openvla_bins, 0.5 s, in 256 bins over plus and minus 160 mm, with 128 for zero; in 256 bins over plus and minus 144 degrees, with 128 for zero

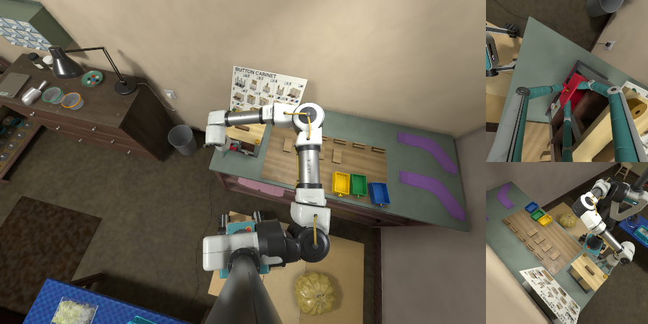R -80 -82 1027, 11 8 99, 29 -95 4, 32, tips 0 -16 200, 22 14 200, -22 13 200. Base. Camera 1032, 0 -35 -94

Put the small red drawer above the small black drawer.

128 128 128 128 128 128 46 128 114 130 127 132 129 128 133 128 128 128 128
